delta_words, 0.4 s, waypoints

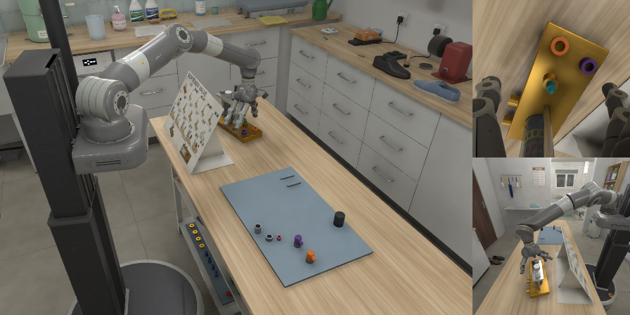R 42 868 1580, -4 100 -6, -55 -8 -83, 152, tips 0 -88 178, 30 125 157, 0 89 179, -30 124 157. Base. Camera 936, 0 57 82, 100 0 0

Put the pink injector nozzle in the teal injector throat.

R up 12t500496499i500500500m500502499r500500500 B500500500
